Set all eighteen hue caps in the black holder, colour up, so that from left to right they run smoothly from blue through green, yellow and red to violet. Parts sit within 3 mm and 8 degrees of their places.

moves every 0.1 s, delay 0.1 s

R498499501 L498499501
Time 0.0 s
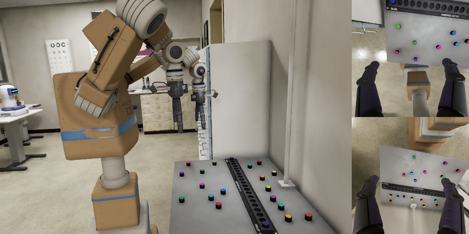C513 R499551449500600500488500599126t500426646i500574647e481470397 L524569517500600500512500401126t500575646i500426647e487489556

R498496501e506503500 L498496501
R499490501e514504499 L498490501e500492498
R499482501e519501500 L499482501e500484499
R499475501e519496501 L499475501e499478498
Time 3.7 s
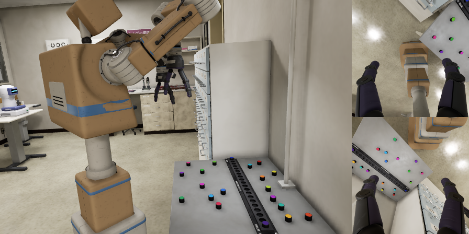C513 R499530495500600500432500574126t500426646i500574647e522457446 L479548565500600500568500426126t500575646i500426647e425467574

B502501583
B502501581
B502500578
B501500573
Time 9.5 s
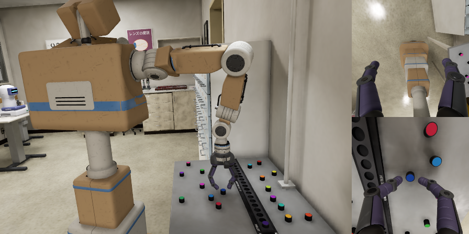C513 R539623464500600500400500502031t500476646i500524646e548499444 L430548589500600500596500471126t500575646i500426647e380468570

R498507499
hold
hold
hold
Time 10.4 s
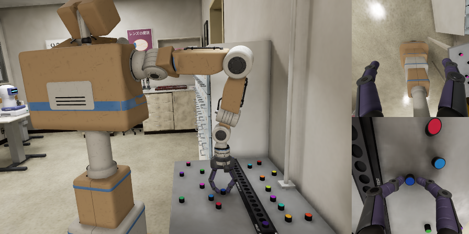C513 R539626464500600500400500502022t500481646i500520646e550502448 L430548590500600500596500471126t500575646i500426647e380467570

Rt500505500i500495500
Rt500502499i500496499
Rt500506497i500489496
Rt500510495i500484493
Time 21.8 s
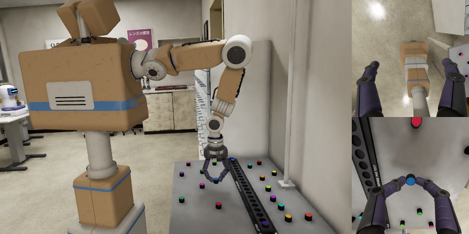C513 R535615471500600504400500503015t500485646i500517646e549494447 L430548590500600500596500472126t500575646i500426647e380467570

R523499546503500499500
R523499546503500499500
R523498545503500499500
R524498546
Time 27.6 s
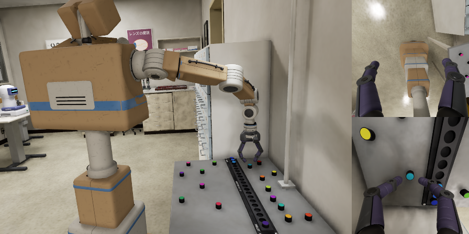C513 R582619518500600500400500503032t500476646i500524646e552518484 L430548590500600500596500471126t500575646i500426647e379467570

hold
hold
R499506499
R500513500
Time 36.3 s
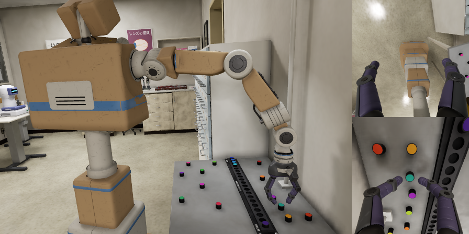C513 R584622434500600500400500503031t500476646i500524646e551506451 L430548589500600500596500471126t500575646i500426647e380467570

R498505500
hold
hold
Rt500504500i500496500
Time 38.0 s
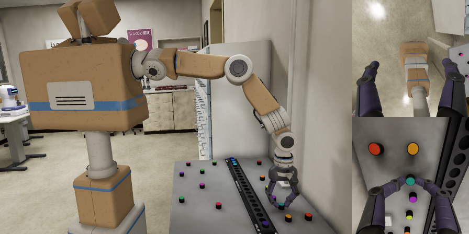C513 R584624435500600500400500503016t500484645i500516646e551508452 L430548589500600500596500471126t500575646i500426647e380467570

R489476533502500500500e497469493
R487484544502500500500
R486493550503500500500
R485498549503500500500
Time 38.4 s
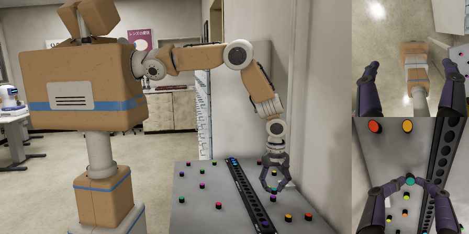C513 R581615447501600502400501503016t500484645i500516646e550495448 L430548589500600500596500471126t500575646i500426647e380467570

R485499550503500500500
R484498550503500501500
R484498550503500501500
R485499550503500500500
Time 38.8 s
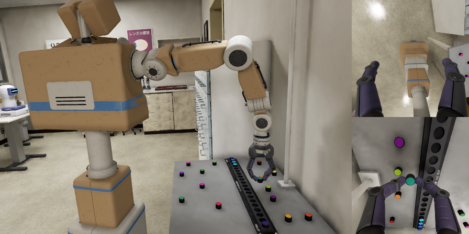C513 R575615468500600506400500503016t500484645i500516646e550495449 L430548589500600500596500471126t500575646i500426647e380467570

R485499550503500500500
R485498549503500500500
R485498548503500500500
R485499550
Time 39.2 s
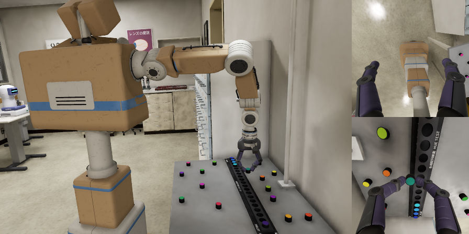C513 R570615489500599510400500503016t500484645i500516646e552500453 L430548590500600500596500471126t500575646i500426647e380467570

R486501546502500500500
R489505535502500500500
R492509524
R495510510
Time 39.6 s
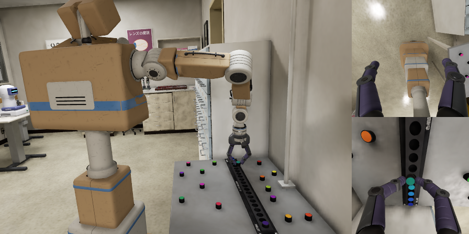C513 R565616508500599513400500503016t500484645i500516646e553508460 L430548590500600500596500471126t500575646i500426647e380467570

R497508502
R498504499
hold
hold
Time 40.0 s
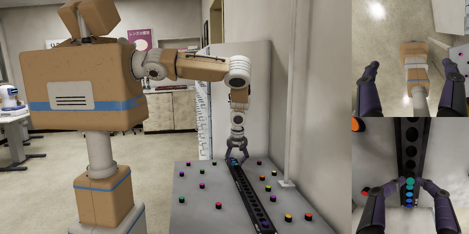C513 R564620511500599514400500503016t500484645i500516646e553511463 L430548589500600500596500471126t500575646i500426647e380467570

hold
R499501498
R499503498
R498503497
R498501498
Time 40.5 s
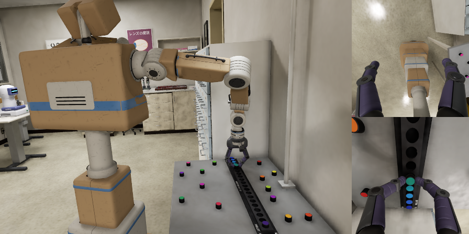C513 R564621510500599514400500503016t500484645i500516646e553512463 L430548590500600500596500471126t500575646i500426647e380467570

R499501499497500500500
R499502501494500500500
R499501502495500499500
R498500500
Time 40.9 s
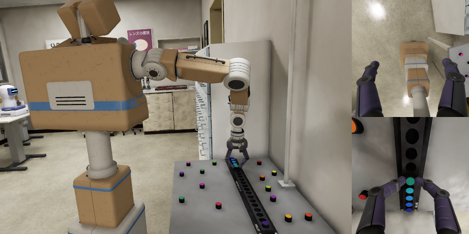C513 R564623510500600510400500503016t500484645i500516646e553514466 L430548589500600500596500471126t500575646i500426647e380467570

hold
R499499499500500500500
hold
hold
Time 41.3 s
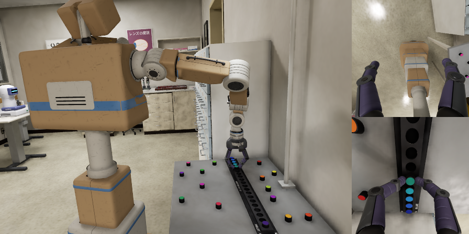C513 R564623511501600508400500503015t500484645i500516646e553515467 L430548589500600500596500471126t500575646i500426647e380467570

Rt500508497i500489496
Rt500503499i500496499
Rt500499500i500501500
Rt500497500i500503500
Rt500495500i500505500
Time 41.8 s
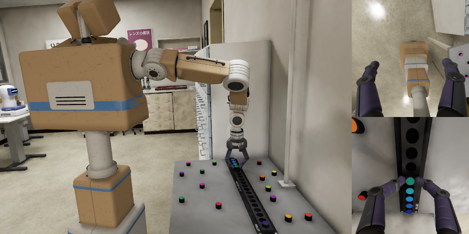C513 R564623511500600508400500503018t500482646i500517646e553515467 L430548589500600500596500471126t500575646i500426647e380467570

Rt500494500i500508501
Ri500509501
Rt500498500i500509501
R498497499i500504500
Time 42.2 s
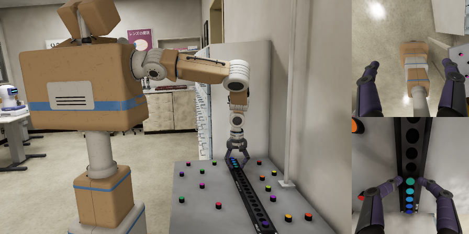C513 R564623511500600508400500503031t500476646i500524646e553515467 L430548590500600500596500471126t500575646i500426647e380467570

R497487497i500499500
R493477494
R479478482
R465485470501500500500
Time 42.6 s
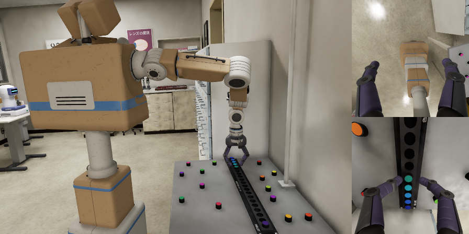C513 R562618509501600508400501503032t500476646i500524646e553512464 L430548590500600500596500471126t500575646i500426647e380467570

R457492463
R455496461
R455498462501500501500
R455499461
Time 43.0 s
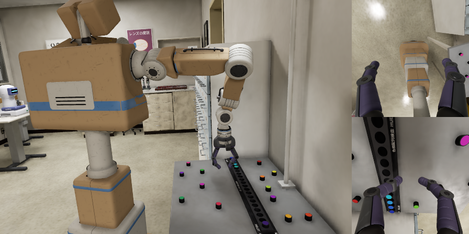C513 R545615494501600509400501503032t500476646i500524646e552502455 L430548589500600500596500471126t500575646i500426647e380467570

R456499461
R456499462501500500500
R455499462502499500500
R454499461
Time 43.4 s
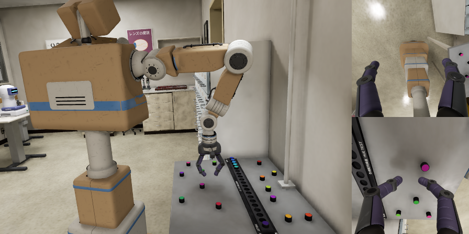C513 R527615479501600510400501503032t500476646i500524646e551498451 L430548589500600500596500471126t500575646i500426647e380467570

R454499462502500501500
R455499463
R457500464
R461502466
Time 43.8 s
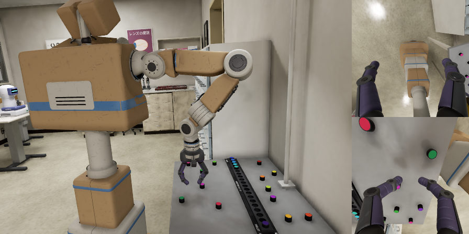C513 R508615463499599511400499502032t500476646i500524646e551505451 L430548589500600500596500471126t500575646i500426647e380467570

R472506473
R482510483
R491508494
R497502499501501499500
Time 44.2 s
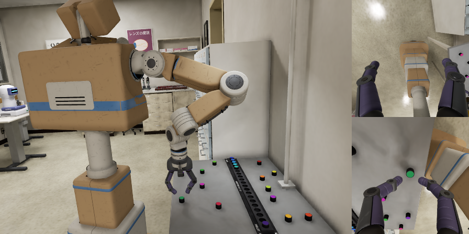C513 R497619454499599511400499502032t500476646i500524646e546524448 L430548589500600500596500472126t500575646i500426647e380467570

hold
hold
R500507501
R500514502
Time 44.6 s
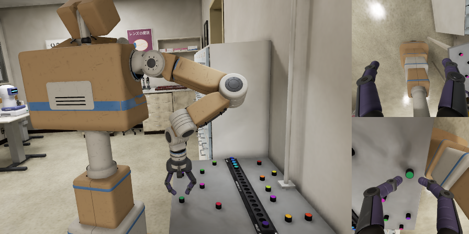C513 R497619454500599512400500503032t500476646i500524646e545526448 L430548589500600500596500471126t500575646i500426647e380467570

R500515502
R499512500
R499506499
R499501499
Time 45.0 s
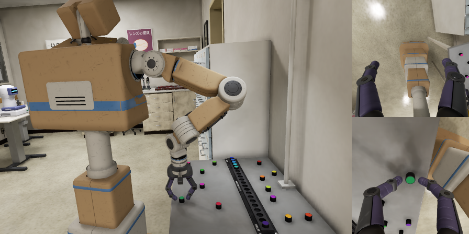C513 R498625454500599512400500503032t500476646i500524646e545528449 L430548589500600500596500471126t500575646i500426647e380467570

hold
hold
Rt500504500i500495500
hold
Rt500504500
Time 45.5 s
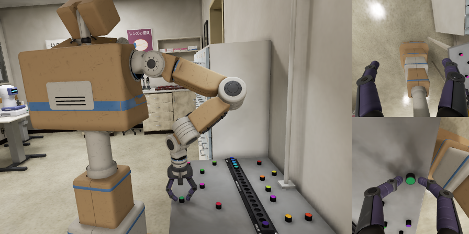C513 R498626454500599512400500503027t500478646i500522646e545528449 L430548589500600500596500471126t500575646i500426647e380467570

Rt500504500i500495500
Rt500504500i500495500
Rt500504500
Rt500501500i500499500
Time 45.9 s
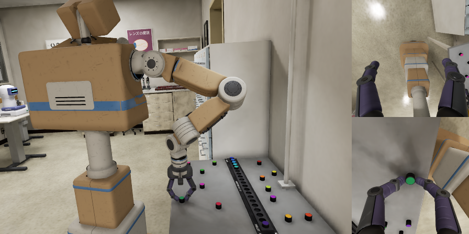C513 R498625454500599512400500503018t500482646i500517647e545528449 L430548589500600500596500471126t500575646i500426647e380467570

Rt500504498i500493497
Rt500508497i500487495
Rt500510496i500484494
R499493500
R500482501t500511496i500485494
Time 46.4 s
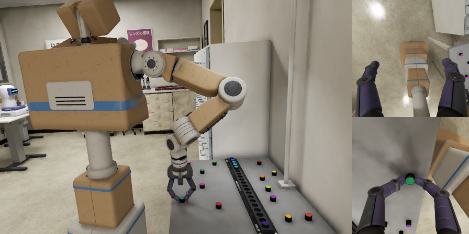C513 R498625454500599512400500503016t500483646i500515646e545528449 L430548589500600500596500471126t500575646i500426647e380467570

R508475506501499500500
R522475517503499500500
R533481527503500500500
R538490531503500500500
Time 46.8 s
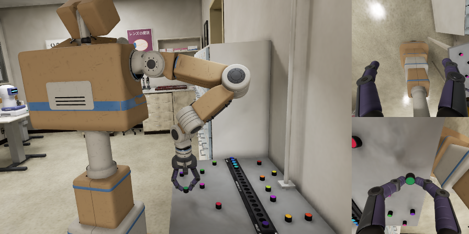C513 R504616459500599514400500502015t500483646i500515646e548518449 L430548589500600500596500472126t500575646i500426647e380467570

R541496531503500500500
R543499531
R543499530502500500500
R543498531502500500500
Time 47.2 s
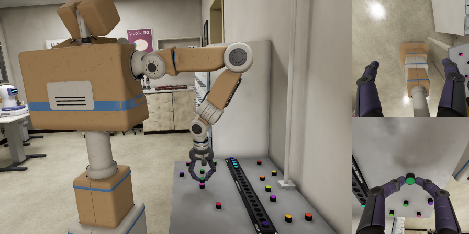C513 R522615473501598518400500502015t500483646i500515646e551500450 L430548589500600500596500471126t500575646i500426647e380467570

R543498532502500500500
R542498532502500500500
R541498531502500500500
R542499532502500500500
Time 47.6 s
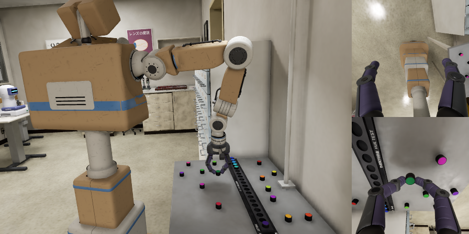C513 R540615486500598521400500503015t500483646i500515646e551495451 L430548590500600500596500471126t500575646i500426647e380467570

R542499533503500499500
R542499533503500499500
R536502528
R525507520501500500500
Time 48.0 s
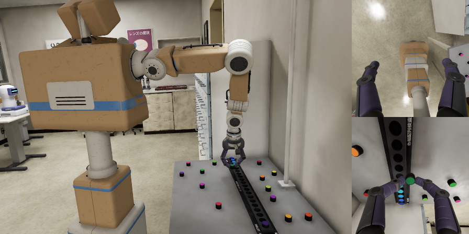C513 R559615500501597525400500503015t500483646i500515646e552498453 L430548589500600500596500471126t500575646i500426647e380467570

R513510511
R505511504501500499500
R500508500
hold
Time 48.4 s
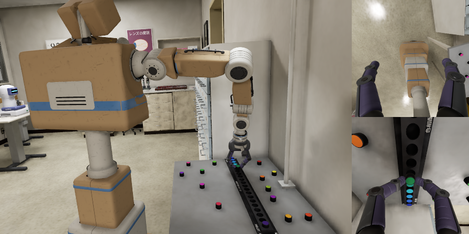C513 R564620504500597526400500503015t500483646i500515646e552505456 L430548590500600500596500471126t500575646i500426647e380467570

hold
R499498499
hold
R499499499
R498501499
R498502498
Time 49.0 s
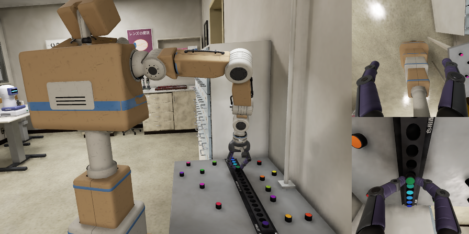C513 R564621504501597526400500503015t500483646i500515646e552506457 L430548590500600500596500471126t500575646i500426647e380467570

R498501497
R498501499498500500500
R498502501494500500500
R498502501494500500500
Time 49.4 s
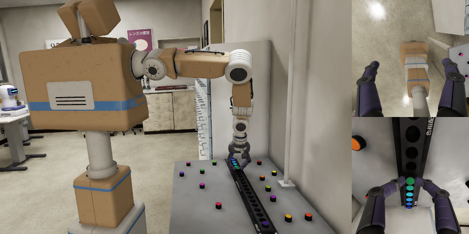C513 R564622504501597525400500503015t500483646i500515646e552507457 L430548589500600500596500471126t500575646i500426647e380467570

R500500501496500500500
hold
R499499499
hold
